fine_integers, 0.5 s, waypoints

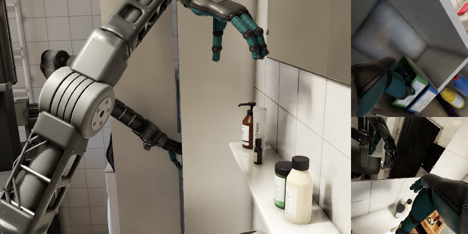R 529 -156 1459, 24 0 -97, 48 -87 12, 96, tips 15 -12 123, 21 106 124, 4 106 125, -13 107 122. L 596 538 929, 25 12 -96, -89 42 -17, 0, tips 16 -38 125, 21 -51 126, 6 -50 124, -12 -48 122. Base. Camera 207 -848 1523, 25 94 -25, 96 -26 -4
52860,-15563,145942,29530,7885,3610,9600,1494,-1202,12307,2112,10564,12424,394,10632,12533,-1255,10668,12163,59556,53806,92931,-15549,24053,-446,0,1562,-3833,12451,2094,-5079,12577,562,-4973,12354,-1203,-4799,12165,0,0,0

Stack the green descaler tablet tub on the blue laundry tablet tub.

52864,-15573,145962,29533,7888,3621,9600,1492,-1200,12307,2112,10562,12425,393,10631,12533,-1256,10666,12164,59716,54211,92759,-15509,23977,-493,0,2003,-7389,10638,1886,-2948,11597,514,-4274,11965,-1132,-4305,11902,-2,-1,1
